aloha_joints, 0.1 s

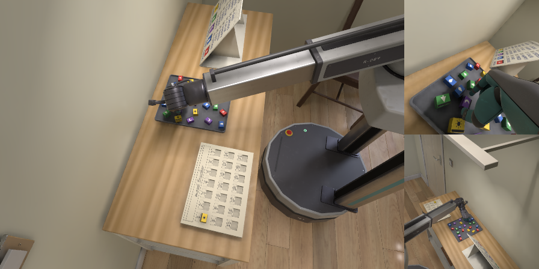R joints -27 77 291 -36 -88 108, 758 241 33, 0 0 -100, 24 -97 0, 15, tips 15 24 122, 15 71 123, 6 36 87, -9 32 78, -18 33 70. Torso joints 705. Base. Camera 496 779 855, 14 -47 -87, -95 -31 1
[-0.477, 1.346, 0.291, -0.627, -1.532, 1.891, 0.16, 0.015, 0.024, 0.122, 0.015, 0.071, 0.123, 0.006, 0.036, 0.087, -0.009, 0.032, 0.078, -0.018, 0.033, 0.070, 0.705, 0.000, 0.000, 0.000]

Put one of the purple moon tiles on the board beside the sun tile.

[-0.477, 1.337, 0.292, -0.627, -1.524, 1.895, 0.07, 0.015, 0.030, 0.122, 0.016, 0.063, 0.122, 0.005, 0.036, 0.087, -0.009, 0.031, 0.077, -0.018, 0.033, 0.070, 0.705, 0.000, 0.000, 0.000]
